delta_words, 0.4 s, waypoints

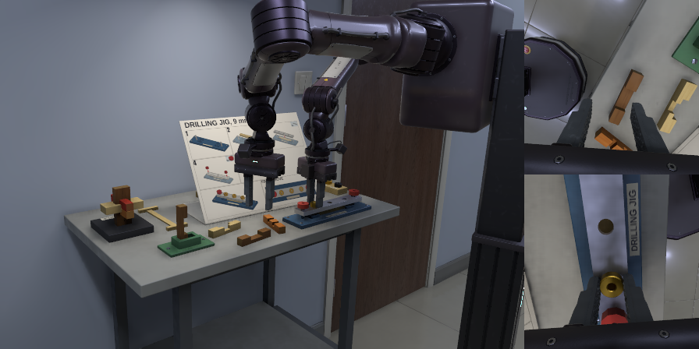R 157 419 1281, 0 100 0, 62 0 -78, 24. L 0 360 1085, 1 100 0, -89 0 46, 42. Base. Camera 1322, 1 26 97, 100 -2 0

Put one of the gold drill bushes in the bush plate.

R down 1 tipaway 0 open 13 L right 0 B500500500
